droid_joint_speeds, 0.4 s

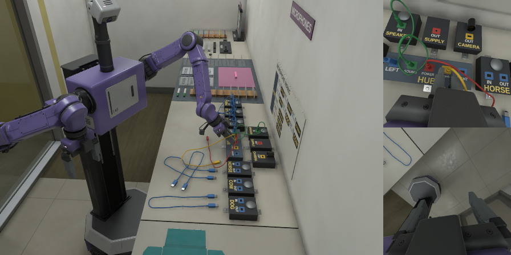R joints 80 98 127 120 -14 -148 86, 346 -428 290, 0 0 -100, 0 -100 0, 94. L joints 130 17 23 108 -99 -52 135, 587 241 87, 57 30 -77, 45 -89 -2, 15. Torso joints 726. Base. Camera 1071 -911 951, -44 71 -54, 85 53 0

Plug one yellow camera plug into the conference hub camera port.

[0.00, -0.01, 0.00, 0.00, 0.00, -0.01, 0.01, 0.00, -0.10, -0.01, -0.01, -0.07, -0.06, 0.03, 0.03, 1.00, 0.000, 0.000, 0.000, 0.000]
